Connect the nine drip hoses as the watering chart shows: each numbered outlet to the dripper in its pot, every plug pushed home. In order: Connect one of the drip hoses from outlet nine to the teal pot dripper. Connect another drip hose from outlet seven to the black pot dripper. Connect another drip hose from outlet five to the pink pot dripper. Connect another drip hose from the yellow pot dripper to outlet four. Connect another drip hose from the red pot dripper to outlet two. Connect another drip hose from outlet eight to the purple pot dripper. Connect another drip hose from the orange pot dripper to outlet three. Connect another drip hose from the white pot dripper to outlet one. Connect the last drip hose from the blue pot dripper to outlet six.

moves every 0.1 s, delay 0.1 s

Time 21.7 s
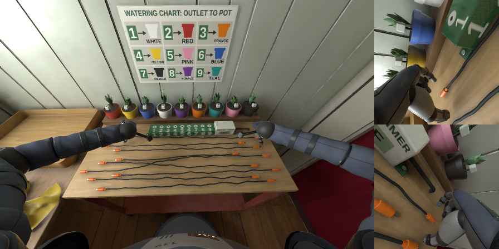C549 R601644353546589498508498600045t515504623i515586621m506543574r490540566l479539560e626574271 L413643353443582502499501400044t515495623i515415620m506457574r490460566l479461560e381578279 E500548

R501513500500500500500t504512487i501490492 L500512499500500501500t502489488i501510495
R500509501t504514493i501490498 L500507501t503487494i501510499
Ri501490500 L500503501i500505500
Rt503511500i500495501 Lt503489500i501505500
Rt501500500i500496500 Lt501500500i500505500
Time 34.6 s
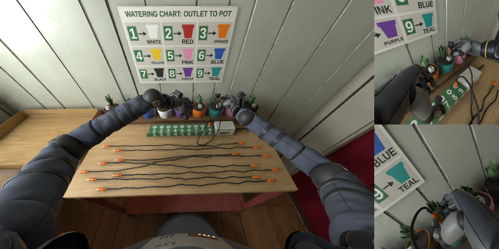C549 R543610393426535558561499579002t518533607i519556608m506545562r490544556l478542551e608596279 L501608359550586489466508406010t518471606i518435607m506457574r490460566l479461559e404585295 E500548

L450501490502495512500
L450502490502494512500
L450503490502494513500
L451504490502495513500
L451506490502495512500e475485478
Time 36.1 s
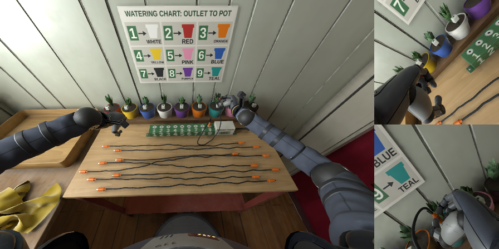C549 R543610393426535558561498579002t518533607i519556608m506545562r490544556l478542551e608596279 L416620343483599504494503400010t518471606i518435607m506457574r490460566l479461559e367568257 E500548

L456519491500495511500
L460521492499496510500
L470522494499497508500
L482521496500498505500
L492512498
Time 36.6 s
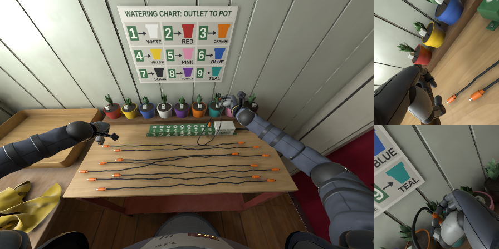C549 R543610393426535558561498579002t518533607i519556608m506545562r490544556l478542551e608596279 L393631338465594500503501400010t518471606i518435607m506457574r490460566l479461559e364566250 E500548

L498504500500500501500
L500500500
hold
hold
R500502500501500501500
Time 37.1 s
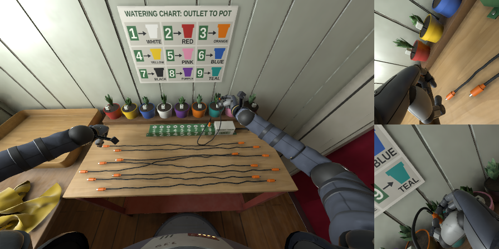C549 R543610393426535558561498579002t518533607i519556608m506545562r490544556l478542551e608596279 L390634337462593500504502400010t518471606i518435607m506457574r490460566l479461559e364567249 E500548

R500504500501500502500
R500504500
R500504500
R500504500
R500504499501500500500
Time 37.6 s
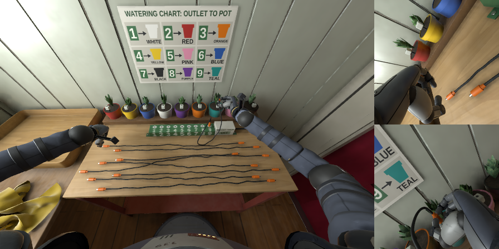C549 R543611393426533558561499579002t518533607i519556608m506545562r490544556l478542551e607598278 L390634337463593500504502400010t518471606i518435607m506457574r490460566l479461559e364567249 E500548

R500504499502500499500t500505498
R500504500502500498500t500506497i501492495
Rt500507497
Rt500508496i502491494
Rt500509496i502490494
Rt500510495i502489493
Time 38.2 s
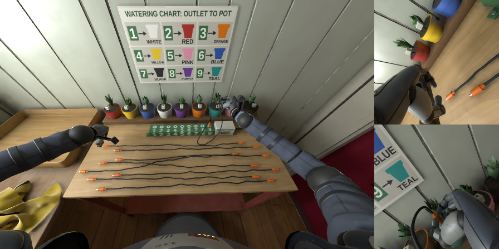C549 R543612393426533559561495579002t518534606i519556607m506545562r490544556l478542551e606600278 L391634338463593500503502400010t518471606i518435607m506457574r490460566l479461559e364567249 E500548

Rt501512494i503487492
R501503500501500498500t501518489i503482487m500500501r500499500
R501503500502500497500t501519489
R501506500502500498500t501520488i504480486
R501507500502501498500
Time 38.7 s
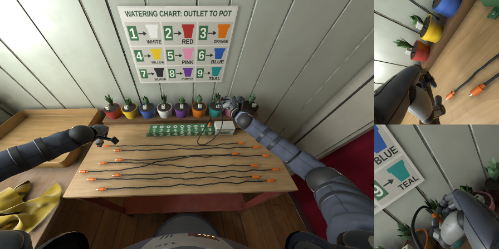C549 R543612393427533559561492579002t519534606i519556608m506545563r490543556l478542551e606600277 L391634337463593500503502400010t518471606i518435607m506457574r490460566l479461559e364567249 E500548

R501509500m500500499r499501500
R501510500501500499500
R501511500501500498500
R501512500
R501511500500500499500
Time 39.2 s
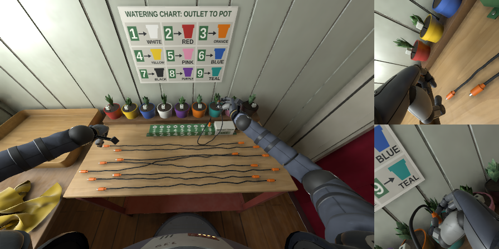C549 R543614393428533561561488578001t520534606i519556608m506545562r490543556l478542551e604603277 L391634338463593500503502400010t518471606i518435607m506457574r490460566l479461559e364567250 E500548

hold
hold
R501504500t499516492i503485490
R500501500500500500500t499506498i501494497
R500500500t500499500i500501500
